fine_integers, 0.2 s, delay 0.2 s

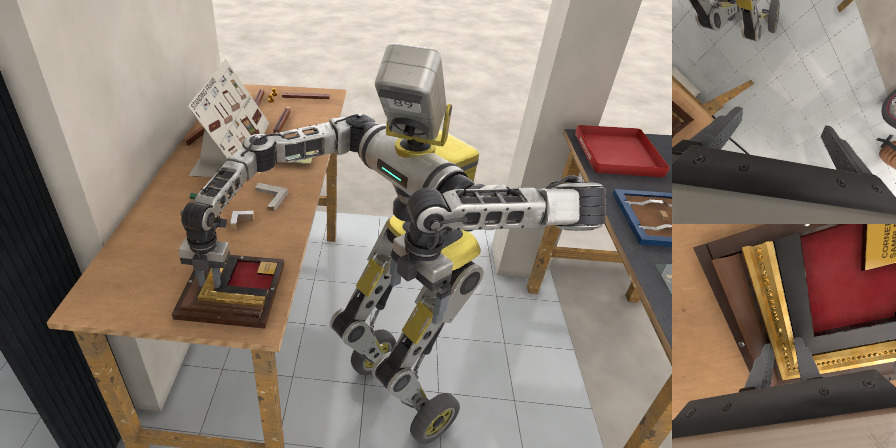R 589 -130 39, 1 -1 -100, -75 67 -2, 29. L 343 354 247, 0 0 -100, 0 100 0, 110. Base. Camera 877 843 970, -46 -65 -61, -82 57 1
58859,-12963,3934,-12789,28608,-249,2920,34305,35352,24670,-8,31415,-3,11000,0,0,0

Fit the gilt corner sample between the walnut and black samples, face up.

58774,-12913,3934,-12794,28612,-235,4420,34304,35352,24670,-8,31415,-2,11000,20,0,1
